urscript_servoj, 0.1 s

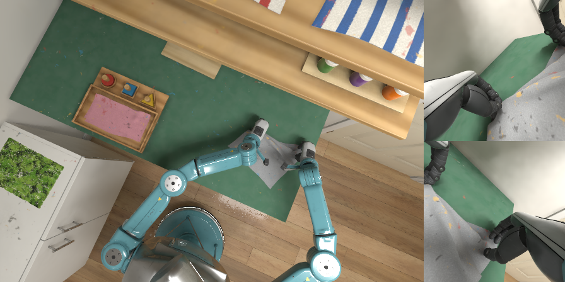R joints 118 35 -105 71 75 -57 46, 733 -250 865, 0 0 -100, 100 -6 0, 22, tips 15 29 124, 21 66 125, 4 66 125. L joints 109 -8 -95 43 53 -58 61, 758 -52 866, 21 -1 -98, -98 6 -21, 0, tips 15 -43 123, 21 -50 125, 4 -52 126. Torso joints 142. Base. Camera 514 69 1932, 10 4 -99, 41 -91 0
servoj([2.0550, 0.6193, -1.8256, 1.2478, 1.3090, -0.9939, 0.8108]) # right
rq_move(196) # right
set_thumb([0.015, 0.029, 0.124]) # right
set_index([0.021, 0.066, 0.125]) # right
set_middle([0.004, 0.066, 0.125]) # right
servoj([1.8953, -0.1469, -1.6542, 0.7422, 0.9333, -1.0080, 1.0587]) # left
rq_move(255) # left
set_thumb([0.015, -0.043, 0.123]) # left
set_index([0.021, -0.050, 0.125]) # left
set_middle([0.004, -0.052, 0.126]) # left
set_torso([0.142])
set_base([0.000, 0.000, 0.0000])

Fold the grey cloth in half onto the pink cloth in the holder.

servoj([2.0534, 0.6182, -1.8266, 1.2446, 1.3075, -0.9921, 0.8106]) # right
rq_move(187) # right
set_thumb([0.015, 0.028, 0.125]) # right
set_index([0.021, 0.068, 0.126]) # right
set_middle([0.004, 0.067, 0.125]) # right
servoj([1.8932, -0.1493, -1.6562, 0.7346, 0.9308, -1.0020, 1.0587]) # left
set_thumb([0.017, -0.056, 0.118]) # left
set_index([0.020, -0.040, 0.120]) # left
set_middle([0.005, -0.046, 0.123]) # left
set_base([0.000, 0.000, 0.0002])
